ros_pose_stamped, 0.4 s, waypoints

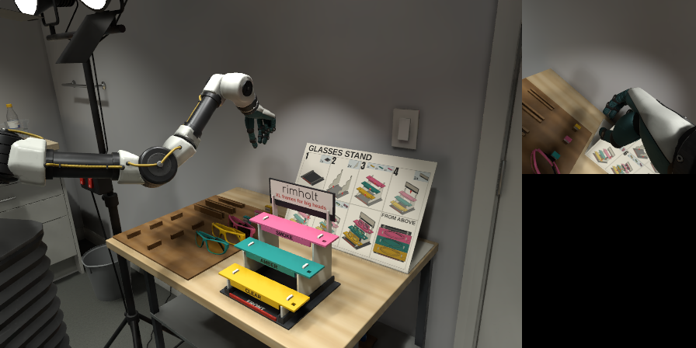R 539 -639 291, 10 0 -100, 94 -34 9, 26, tips 15 26 124, 24 67 126, 6 67 125, -10 40 66, -21 40 59. Base. Camera -636 -923 582, 92 22 -31, 22 -97 -5
pose: {position: {x: 0.5386, y: -0.6393, z: 0.2909}, orientation: {x: 0.817, y: 0.575, z: 0.039, w: 0.029}}
gripper: {position: 0.0260}
thumb: {thumb_x: 0.0147, thumb_y: 0.0264, thumb_z: 0.1242}
index: {index_x: 0.0235, index_y: 0.0674, index_z: 0.1256}
middle: {middle_x: 0.0064, middle_y: 0.0674, middle_z: 0.1254}
ring: {ring_x: -0.0098, ring_y: 0.0403, ring_z: 0.0659}
little: {little_x: -0.0210, little_y: 0.0395, little_z: 0.0593}
base: {forward: 0.0000, left: 0.0000, turn_left: 0.000}

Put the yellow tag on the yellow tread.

pose: {position: {x: 0.5744, y: -0.6434, z: 0.1456}, orientation: {x: 0.853, y: 0.505, z: 0.065, w: 0.115}}
gripper: {position: 0.0261}
thumb: {thumb_x: 0.0148, thumb_y: 0.0262, thumb_z: 0.1249}
middle: {middle_x: 0.0064, middle_y: 0.0675, middle_z: 0.1254}
little: {little_x: -0.0207, little_y: 0.0395, little_z: 0.0594}
base: {forward: -0.0002, left: -0.0001, turn_left: 0.000}
